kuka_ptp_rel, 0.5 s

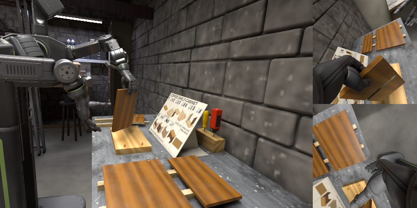R joints 114 114 -122 130 -97 62 -14, 379 -382 230, 77 48 -42, -36 -22 -91, 81, tips 13 -10 103, 18 89 104, 3 90 105, -11 90 102, -24 88 86. L joints 113 6 -113 95 89 -47 47, 476 -113 288, -8 11 -99, -69 71 14, 11, tips 13 -29 103, 17 -52 105, 4 -52 105, -11 -53 102, -23 -73 92. Torso joints 780. Base. Camera 424 -1026 406, 23 96 -19, 97 -22 5

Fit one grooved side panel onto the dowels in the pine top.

R: PTP_REL {A1 -0.01, A2 0.04, A3 0.02, A4 0.06, A5 -0.02, A6 0.02, A7 0.02}
L: PTP_REL {A1 -11.04, A2 -7.08, A3 9.60, A4 -18.43, A5 11.27, A6 -2.65, A7 -39.89}
L: GRIP(0.0)
L: SET_thumb({thumb_x -0.2, thumb_y 4.2, thumb_z 3.1})
L: SET_index({index_x 0.3, index_y -2.0, index_z 1.3})
L: SET_middle({middle_x -0.3, middle_y -1.0, middle_z 0.2})
L: SET_little({little_x -0.1, little_y -1.0, little_z 0.0})
